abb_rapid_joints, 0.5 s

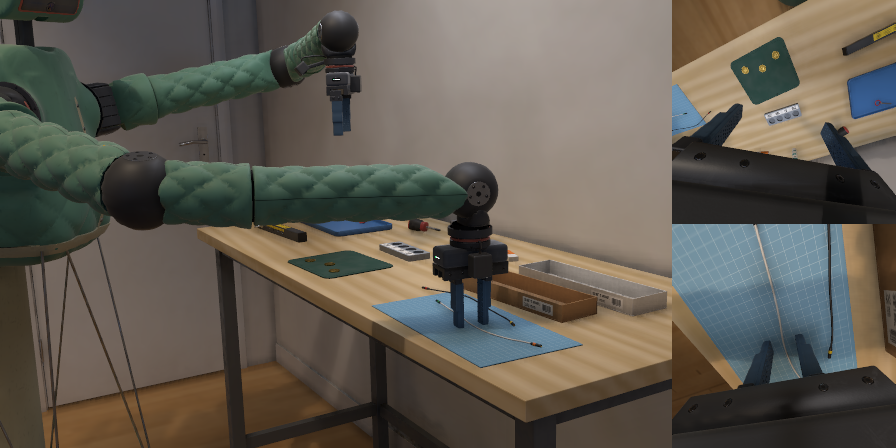R joints 78 36 -78 55 -101 88 -97, 1019 -405 14, 0 0 -100, 90 43 0, 32. L joints 102 36 -88 103 101 -96 69, 751 79 294, 0 0 -100, 0 100 0, 110. Torso joints 649. Camera 999 -1600 402, -16 97 -19, 99 15 -4
T_ROB_R: MoveAbsJ [77.5,35.6,-77.7,55.0,-101.3,87.6,-97.0], vmax, fine, tool0;
T_ROB_R: g_MoveTo 32.1;
T_ROB_L: MoveAbsJ [102.0,35.6,-87.8,103.3,101.1,-96.5,68.5], vmax, fine, tool0;
T_ROB_L: g_MoveTo 110.0;
Set_torso [649.2];

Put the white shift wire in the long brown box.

T_ROB_R: MoveAbsJ [77.6,35.4,-77.9,54.7,-101.5,87.8,-97.1], vmax, fine, tool0;
T_ROB_R: g_MoveTo 19.5;
